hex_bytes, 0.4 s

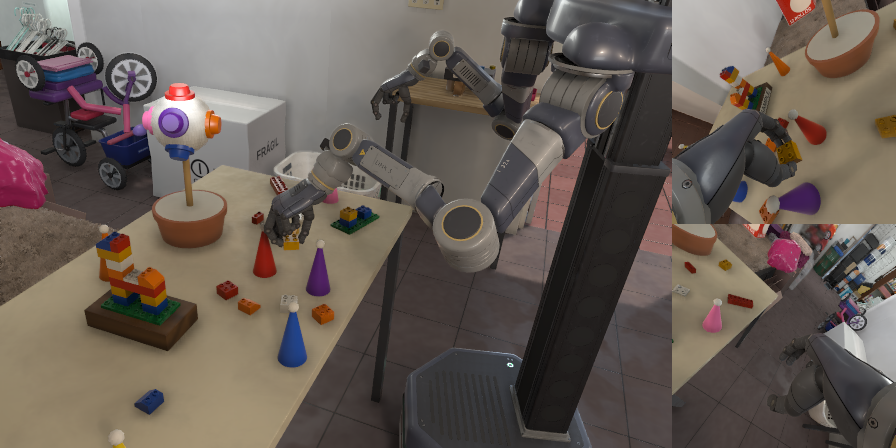R 183 469 1485, 0 100 0, -96 0 28, 57, tips 15 11 124, 24 82 125, 7 82 125, -10 40 66, -22 39 59. L -65 566 940, 0 100 -1, 98 0 20, 26, tips 15 -25 124, 24 -66 125, 6 -67 125, -10 -42 57, -22 -41 51. Base. Camera 1422, 3 49 87, 100 -5 0

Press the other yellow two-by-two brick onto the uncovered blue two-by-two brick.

8008008008008008006A7800800800800800800800800800800800800800800800BD7AD08287FD802B2AE19800800800800800800800800800800800800800800800800800800
